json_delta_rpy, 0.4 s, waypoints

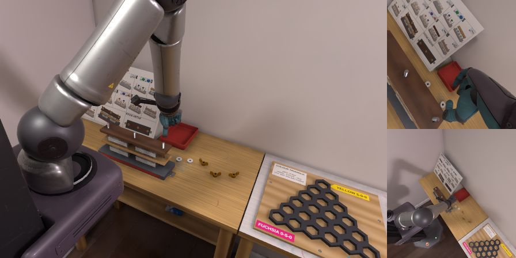R 484 -19 151, 0 -2 -100, 92 40 -1, 21, tips 16 22 106, 17 72 107, 6 44 73, -10 40 65, -22 40 59. Base. Camera -204 -398 700, 77 30 -56, 41 -91 8

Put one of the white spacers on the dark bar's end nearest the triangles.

{"arm": {"position": {"x": 43.5, "y": -81.8, "z": -49.2}, "rotation": {"roll": 0.8, "pitch": -0.3, "yaw": 15.6}, "grip": 0.23, "thumb": {"thumb_x": 0.0, "thumb_y": -1.0, "thumb_z": 0.0}, "index": {"index_x": 0.0, "index_y": 1.2, "index_z": 0.7}, "middle": {"middle_x": 0.0, "middle_y": 0.0, "middle_z": 1.0}, "ring": {"ring_x": 0.0, "ring_y": 0.0, "ring_z": 1.0}, "little": {"little_x": 1.0, "little_y": 0.0, "little_z": 1.0}}, "base": {"forward": -0.1, "left": 0.1, "turn_left": 0.0}}
